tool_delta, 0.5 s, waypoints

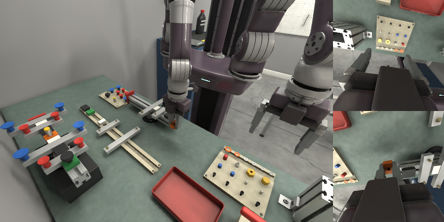R 44 408 449, 0 100 -1, -76 0 65, 23. L 287 283 267, 0 100 0, -75 1 66, 94. Base. Camera 501, 2 61 79, 100 -3 0

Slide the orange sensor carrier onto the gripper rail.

R458514508500499500477 L500500500500500500500 B500500500
